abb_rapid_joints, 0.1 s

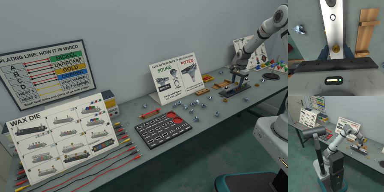R joints 93 35 106 0 39 -119, 36 -525 61, 0 -1 -100, 44 -90 1, 48. Torso joints 466. Base. Camera 723 513 670, 1 -85 -53, -100 4 -9
MoveAbsJ [92.6,34.6,105.6,-0.2,39.5,-118.8], vmax, fine, tool0;
g_MoveTo 47.8;
Set_torso [465.7];
Set_base [0.0,0.0,0.0];

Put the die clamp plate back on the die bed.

g_MoveTo 57.8;
Set_base [0.2,0.0,0.0];
